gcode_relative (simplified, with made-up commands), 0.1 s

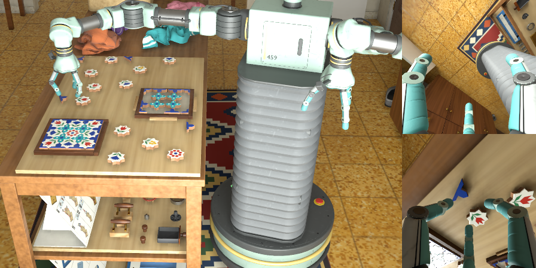R 266 -772 62, 0 1 -100, -58 82 1, 67, tips 0 -42 147, 36 20 146, -36 20 146. L 425 189 224, 0 0 -100, 0 -100 0, 142, tips 0 82 147, 71 -41 147, -71 -41 147. Base. Camera 1850 186 1018, -81 -23 -54, -28 96 1

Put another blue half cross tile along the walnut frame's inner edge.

T1 G91 G1 X0.7 Y-6.8 Z-2.9 A0.0 B0.0 C0.2 S66.9
